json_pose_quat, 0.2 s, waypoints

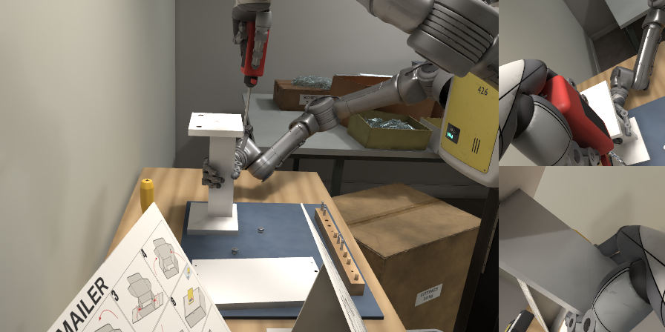R 716 -62 155, -16 99 -4, 99 16 -1, 22, tips 15 28 131, 25 71 132, 7 60 133, -10 68 128. L 677 49 464, 0 -2 -100, -16 99 -2, 35, tips 14 -24 134, 27 -75 135, 7 -76 136, -11 -47 60. Base. Camera 805 1023 590, -13 -93 -35, -99 12 6
{"right": {"position": [0.716, -0.062, 0.155], "rotation": [0.530, -0.470, -0.545, -0.449], "gripper": 0.022, "thumb": [0.015, 0.028, 0.131], "index": [0.025, 0.071, 0.132], "middle": [0.007, 0.060, 0.133], "ring": [-0.010, 0.068, 0.128]}, "left": {"position": [0.677, 0.049, 0.464], "rotation": [0.002, 0.081, -0.997, 0.008], "gripper": 0.035, "thumb": [0.014, -0.024, 0.134], "index": [0.027, -0.075, 0.135], "middle": [0.007, -0.076, 0.136], "ring": [-0.011, -0.047, 0.060]}, "base": [0.000, 0.000, 0.000]}

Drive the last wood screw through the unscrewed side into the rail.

{"right": {"position": [0.716, -0.063, 0.153], "rotation": [0.530, -0.470, -0.545, -0.450], "gripper": 0.006, "thumb": [0.008, 0.066, 0.116], "index": [0.024, 0.058, 0.130], "middle": [0.006, 0.055, 0.131], "ring": [-0.010, 0.064, 0.127]}, "left": {"position": [0.705, 0.008, 0.491], "rotation": [0.008, 0.137, -0.991, 0.012], "gripper": 0.021, "thumb": [0.019, -0.070, 0.114], "index": [0.023, -0.051, 0.126], "middle": [0.005, -0.050, 0.124]}}
